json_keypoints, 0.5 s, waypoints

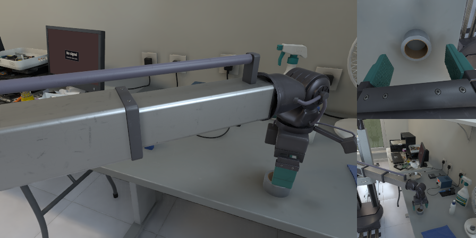R 602 580 68, 0 0 -100, 0 -100 0, 94. Camera 550 116 401, -36 81 -46, 92 40 -1
{"arm": {"points": [601.8, 579.9, 188.4, 601.8, 636.9, 68.4, 601.8, 522.9, 68.4]}}

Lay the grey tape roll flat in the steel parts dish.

{"arm": {"points": [601.8, 579.9, 178.3, 601.8, 636.9, 58.3, 601.8, 522.9, 58.3]}}
